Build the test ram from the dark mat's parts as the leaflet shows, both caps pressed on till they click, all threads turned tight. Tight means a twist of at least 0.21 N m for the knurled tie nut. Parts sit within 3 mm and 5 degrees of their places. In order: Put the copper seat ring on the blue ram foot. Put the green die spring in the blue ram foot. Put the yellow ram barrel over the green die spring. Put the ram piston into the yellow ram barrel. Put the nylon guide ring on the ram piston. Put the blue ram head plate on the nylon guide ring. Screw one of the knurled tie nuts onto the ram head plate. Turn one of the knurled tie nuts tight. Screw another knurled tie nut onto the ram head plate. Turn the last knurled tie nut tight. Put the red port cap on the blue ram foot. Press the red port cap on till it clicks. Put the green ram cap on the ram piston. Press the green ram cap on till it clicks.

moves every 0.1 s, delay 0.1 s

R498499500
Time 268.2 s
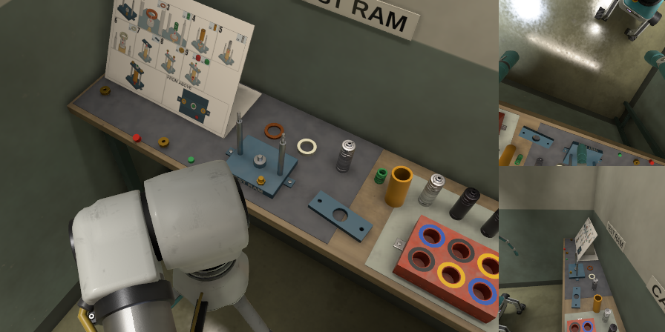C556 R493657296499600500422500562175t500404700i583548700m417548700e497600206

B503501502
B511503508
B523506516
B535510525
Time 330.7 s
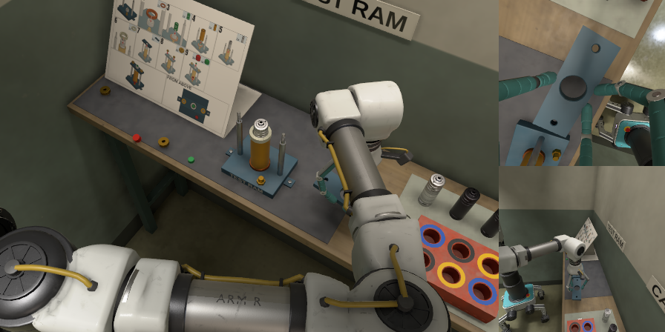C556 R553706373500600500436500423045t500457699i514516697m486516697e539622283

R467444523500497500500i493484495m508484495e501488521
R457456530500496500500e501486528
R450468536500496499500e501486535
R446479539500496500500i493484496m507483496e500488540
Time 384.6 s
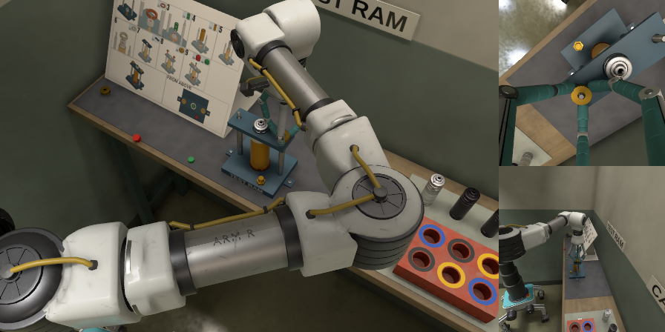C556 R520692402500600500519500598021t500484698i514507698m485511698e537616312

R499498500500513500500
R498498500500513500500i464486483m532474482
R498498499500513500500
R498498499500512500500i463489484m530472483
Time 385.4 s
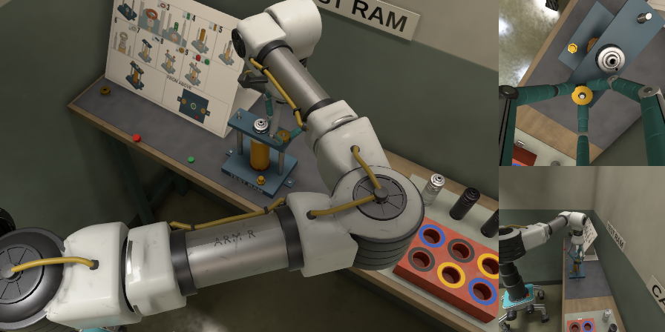C556 R520692402500600500544500590021t500484698i516504698m485511698e537616312

R498498500500505499500
R498498500500505500500i460490482m531470481
R499498500500505500500
R499498499500505500500
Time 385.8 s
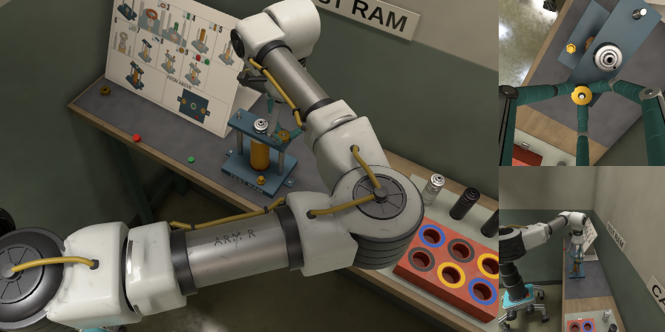C556 R520692402500600500549500587021t500484698i514507698m485510698e537616312

R499498499500505500500e500498499
R499498499500505500500e500497499
R499498500500505500500
R498498499500505500500i461490483m531469481
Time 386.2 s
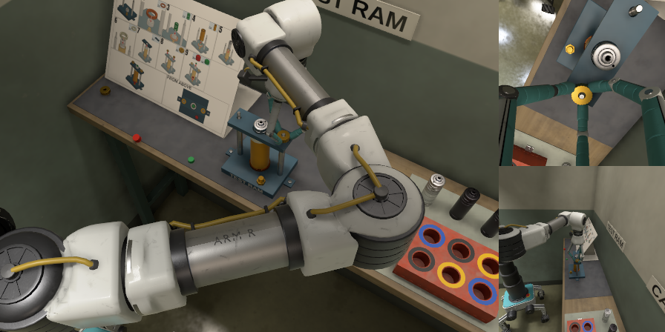C556 R520692402500600500553500585021t500484698i514507698m485510698e537616312

R498498500500505500500
R498498499500505500500
R499498499500505500500
R498498499500499500500
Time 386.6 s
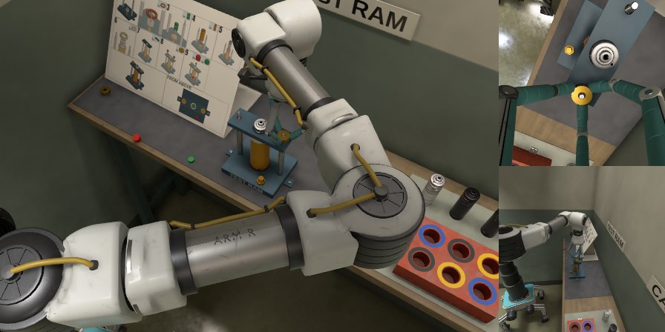C556 R520692402500600500557500582021t500484698i514508698m485510698e537615312

hold
Ri461491482m530469481
hold
hold
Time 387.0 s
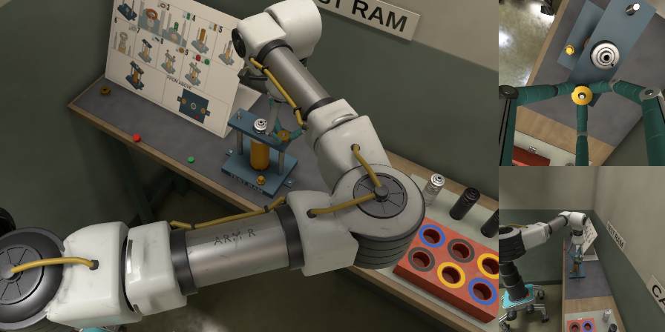C556 R520692402500600500555500583021t500484698i513509698m484509698e537616312

R499498499500502500500t500519494i474490490m524481489
R499498499500503500500t500505499i492497498m507494498
Rt500499500i501500500m500501500
Rt500499500m499500500
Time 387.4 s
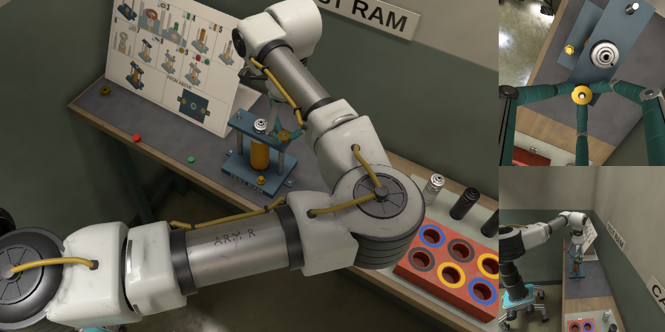C556 R520692402499600500556500583022t500483698i515509699m484510699e537616312

Rt500498500i500501500m498500500
Ri501502500m498500500
Rt500494500i506505500m494502500
R498499499t500493500i508504500m494503500
Rt500494501i506502500m496502500
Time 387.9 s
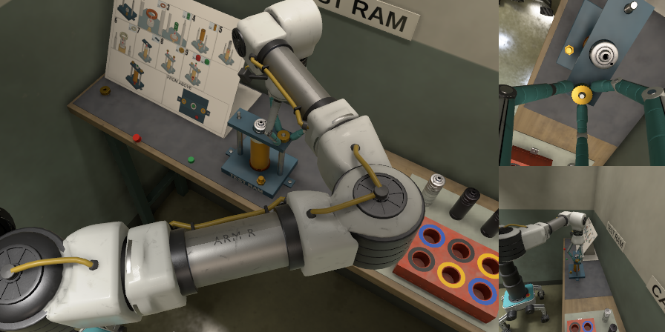C556 R520692402499600500557501582030t500480698i517511699m481511699e537616312

Rt500497501
R498499499
Rt500499500
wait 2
R498488500
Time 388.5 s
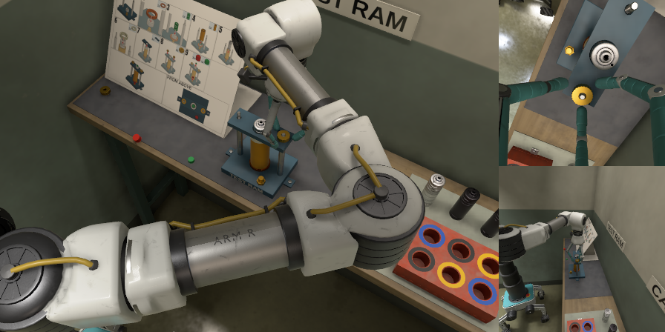C556 R520692402499600500557501582041t500473699i523514699m477513699e537616312

R495476501500499499500
R485464508500494499500
R473462514500488499500
R461472523501483499500
